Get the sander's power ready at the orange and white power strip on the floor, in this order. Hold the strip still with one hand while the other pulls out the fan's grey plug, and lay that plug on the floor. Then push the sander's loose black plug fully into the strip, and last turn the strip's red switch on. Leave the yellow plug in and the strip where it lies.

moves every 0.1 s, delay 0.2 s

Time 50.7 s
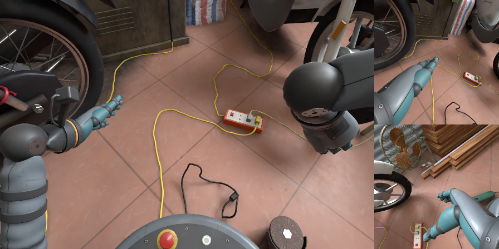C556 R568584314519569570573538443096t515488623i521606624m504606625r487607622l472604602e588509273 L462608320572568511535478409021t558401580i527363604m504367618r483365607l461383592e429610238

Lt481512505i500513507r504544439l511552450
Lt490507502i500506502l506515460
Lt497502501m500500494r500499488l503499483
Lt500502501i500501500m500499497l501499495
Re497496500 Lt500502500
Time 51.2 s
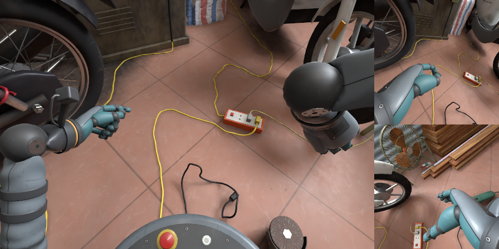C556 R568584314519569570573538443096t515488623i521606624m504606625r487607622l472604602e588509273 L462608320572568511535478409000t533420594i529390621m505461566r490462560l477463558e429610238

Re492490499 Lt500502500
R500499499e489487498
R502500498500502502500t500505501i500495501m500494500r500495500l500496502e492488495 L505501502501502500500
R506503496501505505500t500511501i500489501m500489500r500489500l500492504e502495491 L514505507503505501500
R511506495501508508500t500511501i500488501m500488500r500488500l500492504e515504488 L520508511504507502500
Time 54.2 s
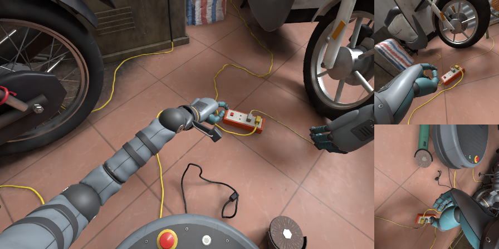C556 R590610319510580560429548449024t515527624i521567626m504566625r488567622l472569609e611562242 L522635345529595514449528419000t533422594i529390621m505460564r490462559l478462555e447602272

R489509524500514511500
R489509524501514511500
R490509524501514511500
R489509524500514511500
R488508526500514511500
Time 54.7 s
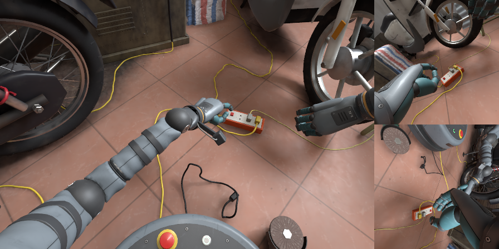C556 R585617332508582557408528473024t515527624i521567626m504566625r488567622l472569609e604576252 L524636345526595516444528422000t533422594i529390621m505460564r490462559l478462555e449601274

R487508527500514510500
R485509529500514510500
R484509531500514511500
R484509532500515511500
R483509532500515510500
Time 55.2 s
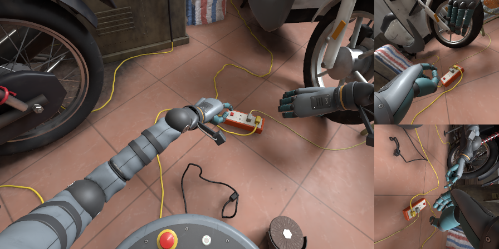C556 R577622348506584554400507499024t515527624i521567626m504566625r488567622l472569609e595583262 L524636345526595516444528422000t533422594i529390621m505460564r490462559l478462555e449601274

R483509532500515510500
R484509531500514510500
R485507527500512508500
R488505520500510506500
R493503512501506504500
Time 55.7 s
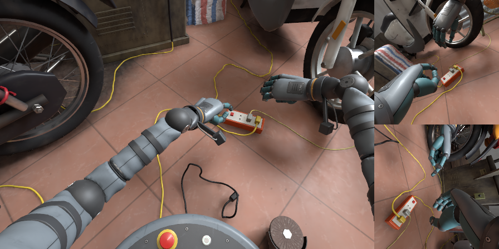C556 R568627365503586552404488526024t515527624i521567626m504566625r488567622l472569609e584587273 L524636345526595516444528422000t533422594i529390621m505460564r490462559l478462555e449601274

R497501505501503502500
hold
hold
hold
hold
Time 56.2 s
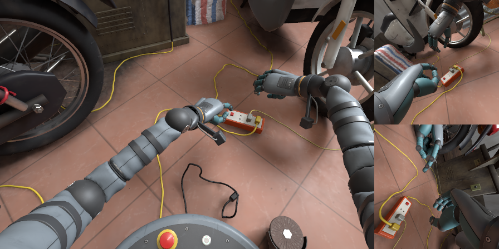C556 R566629370503586552408483534024t515527624i521567626m504566625r488567622l472569609e582587275 L524636345526595516444528422000t533422594i529390621m505460564r490462559l478462555e449601274

hold
R500498499
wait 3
R500501499 L500501500
R500506499e498507501 L500507500e501507501
R499514500e499515502 L500514500e501515501
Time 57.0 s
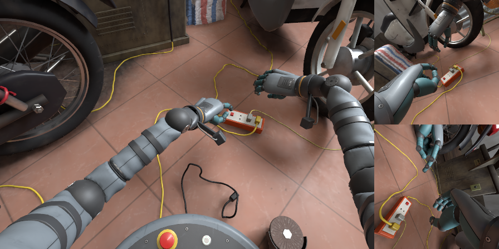C556 R566629370503586552407483534024t515527624i521567626m504566625r488567622l472569609e582587275 L524636345526595516444528422000t533422594i529390621m505460564r490462559l478462555e449601274

R499521500e499520502 L500521499e501521500
R500524500e498522502 L500525500e501522499
R500523499e497522501 L499524500e501521500
R500521499e498520501 L499521499e500520500
R500518500e499519501 L500518499e500519500
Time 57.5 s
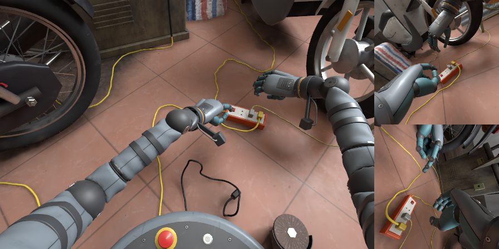C556 R565633370503586552407483533024t515527624i521567626m504566625r488567622l472569609e581589276 L524641345526595516445528422000t533422594i529390621m505460564r490462559l478462555e449603273

R500518500e500519501 L500518500e500520501
R500520499e500520501 L500520500e501521501
R500519499e499521501 L500520500e501521500
R499519499e499520501 L500520500e500520500
R499517500e500519501 L500517500e500519501
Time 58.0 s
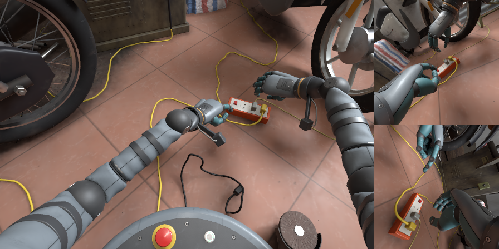C556 R569633370503586552408483534024t515527624i521567626m504566625r488567622l472569609e584589276 L527641346526595516444528422000t533422594i529390621m505460564r490462559l478462555e451603274

R500512500e501518501 L499512500e499519502
R500504500 L499505500e499511501
Le500503501
hold
hold
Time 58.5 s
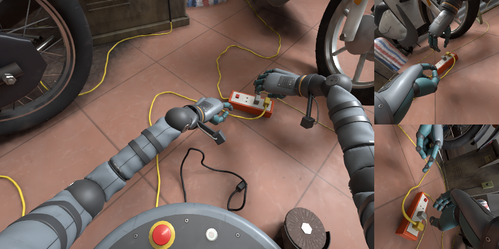C556 R567623370503586552408483534024t515527624i521567626m504566625r488567622l472569609e582582276 L525631346526595516444528422000t533422594i529390621m505460564r490462559l478462555e449596275

R498506503499500496500
R497511507499500492500
R496515510499500489500
R495517511498500487500
R496515509498500489500
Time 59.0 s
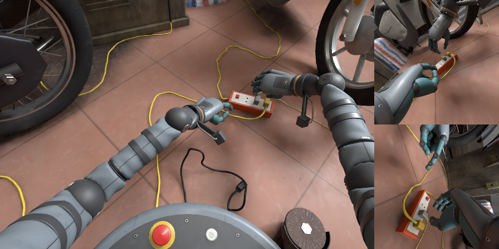C556 R566627373512586550406493534024t515527624i521567626m504566625r488567622l472569609e580581279 L525631346526595516444528422000t533422594i529390621m505460564r490462559l478462555e449596275

R497511506499500492500
R499510504500500495500
R499510502
R500510501
R500510501
